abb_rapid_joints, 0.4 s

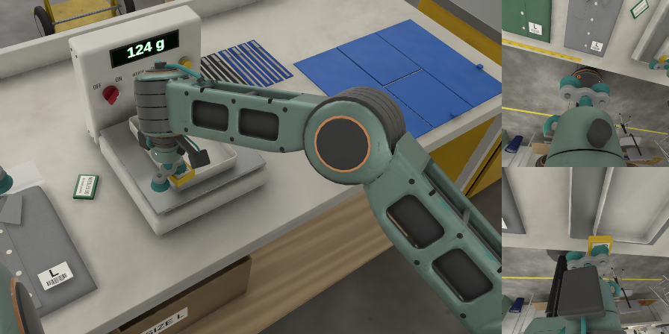R joints 118 -7 32 55 51 -55 -46, 671 -95 146, 1 -3 -100, 39 -92 3, 0. L joints 146 -3 7 72 5 -74 3, 622 182 337, 1 0 -100, 0 -100 0, 40. Torso joints 670. Camera 156 165 842, 50 -43 -75, -57 -82 9
T_ROB_R: MoveAbsJ [117.7,-7.1,32.0,54.8,50.8,-54.7,-46.1], vmax, fine, tool0;
T_ROB_R: g_MoveTo 0.0;
T_ROB_L: MoveAbsJ [146.4,-3.1,7.4,72.2,4.8,-73.5,3.2], vmax, fine, tool0;
T_ROB_L: g_MoveTo 40.0;
Set_torso [669.6];

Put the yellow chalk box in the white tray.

T_ROB_R: MoveAbsJ [113.0,-3.8,22.1,43.8,46.4,-63.2,-48.5], vmax, fine, tool0;
T_ROB_L: MoveAbsJ [146.3,-3.1,7.4,72.1,4.8,-73.6,3.2], vmax, fine, tool0;
